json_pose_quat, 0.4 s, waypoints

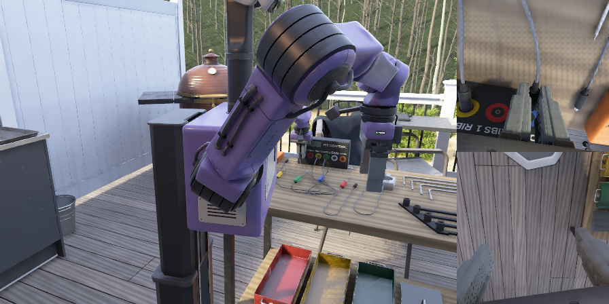R 350 -79 299, 0 0 -100, 0 100 0, 94. L 185 815 61, 4 21 -98, -98 20 0, 11. Base. Camera 219 -807 563, -23 93 -29, 97 24 -1
{"right": {"position": [0.350, -0.079, 0.299], "rotation": [0.000, 0.000, -1.000, 0.000], "gripper": 0.094}, "left": {"position": [0.185, 0.815, 0.061], "rotation": [0.082, -0.630, 0.770, 0.066], "gripper": 0.011}, "base": [0.000, 0.000, 0.000]}

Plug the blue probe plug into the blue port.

{"right": {"position": [0.350, -0.080, 0.299]}, "left": {"position": [0.188, 0.825, 0.061], "rotation": [0.080, -0.633, 0.767, 0.063], "gripper": 0.000}}
